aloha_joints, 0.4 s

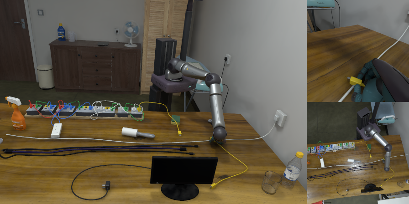R joints -9 90 -33 51 -116 -93 64, 519 46 752, -52 -4 -85, -9 100 0, 1, tips 17 34 106, 19 57 108, 7 43 66, -10 40 59, -21 40 53. Torso joints 735. Base. Camera 1424 -1006 1647, -77 47 -43, 49 87 7
[-0.154, 1.573, -0.572, 0.884, -2.024, -1.629, 1.123, 0.01, 0.017, 0.034, 0.106, 0.019, 0.057, 0.108, 0.007, 0.043, 0.066, -0.010, 0.040, 0.059, -0.021, 0.040, 0.053, 0.735, 0.000, 0.000, 0.000]

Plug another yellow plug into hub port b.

[-0.231, 1.407, -0.631, 1.048, -2.059, -1.636, 1.142, 0.00, 0.020, 0.056, 0.092, 0.023, 0.036, 0.093, 0.007, 0.045, 0.063, -0.010, 0.041, 0.057, -0.021, 0.041, 0.052, 0.735, 0.000, 0.000, 0.000]
